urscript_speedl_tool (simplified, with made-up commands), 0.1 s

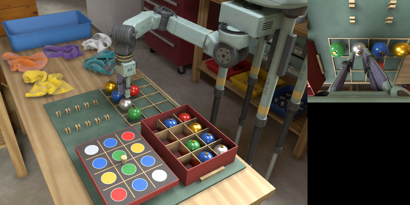R -99 652 998, 0 100 0, -53 0 85, 22. Base. Camera 751, 1 58 82, 100 -2 0

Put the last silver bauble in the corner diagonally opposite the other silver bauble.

speedl(in_tool([-0.002, 0.001, 0.047, 0.00, 0.00, 0.00]), a=5)
rq_move(208)
set_base([0.000, 0.000, 0.00])
